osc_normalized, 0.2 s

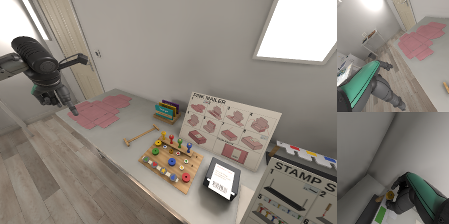R 452 -718 127, 1 0 -100, -33 -94 0, 21, tips 15 21 124, 15 71 125, 6 43 71, -10 41 62, -21 39 56. L 426 452 328, 1 0 -100, -42 -91 -1, 96, tips 15 12 123, 24 -106 124, 6 -107 125, -10 -40 66, -21 -39 59. Base. Head 9 31. Camera 121 14 568, 80 13 -58, 15 -99 -1

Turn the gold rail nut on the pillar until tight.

[0.002, -0.002, 0.033, 0.000, 0.000, 0.000, 0.53, 0.000, 0.000, 0.000, 0.000, 0.000, 0.000, 0.000, 0.000, 0.000, 0.000, -0.001, 0.006, -0.003, -0.003, 0.008, 0.000, 0.000, 0.000, 0.000, 0.000, 0.000, -1.00, 0.000, 0.000, 0.000, 0.000, 0.000, 0.000, 0.000, 0.000, 0.000, 0.000, 0.000, 0.000, 0.000, 0.000, 0.000, 0.000, 0.000, 0.000, 0.000, 0.000]
